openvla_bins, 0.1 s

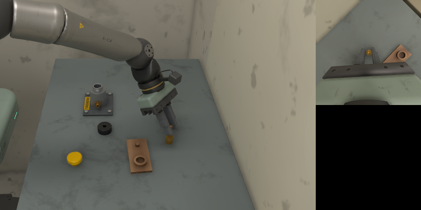R 36 62 947, 38 87 33, -54 49 -68, 20. Base. Camera 684, 6 -79 -61

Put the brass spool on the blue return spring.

128 128 128 128 128 128 0 128 128 128
